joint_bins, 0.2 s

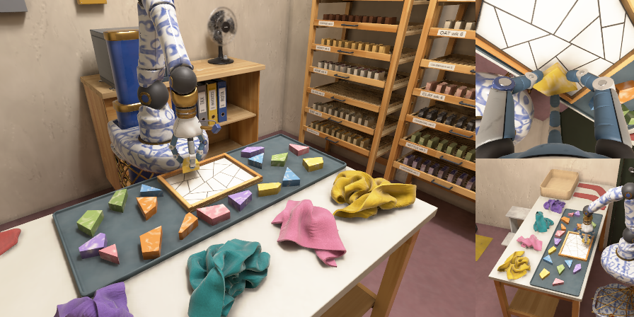R joints -34 6 -41 134 5 42 70, 362 -26 70, 0 0 -100, 17 -98 0, 44, tips 0 -30 146, 25 15 146, -27 16 146. Torso joints 496. Base. Camera 1124 -415 531, -70 53 -48, 60 80 -1

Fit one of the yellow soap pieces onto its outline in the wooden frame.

128 128 129 129 128 127 127 53 128 128 128 128 128 128 128 128 128 128 128 128 128
